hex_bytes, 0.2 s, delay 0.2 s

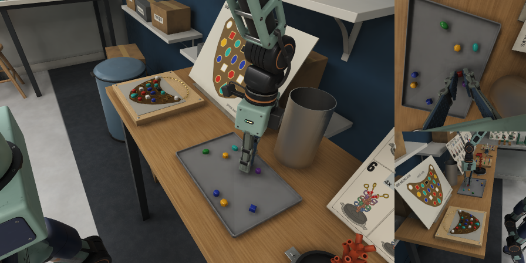R 131 459 449, 0 100 0, 51 0 86, 17. Base. Camera 489, 1 63 77, 100 -2 0

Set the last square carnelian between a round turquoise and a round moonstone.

7FF7FD7F9800800800FFE800800800
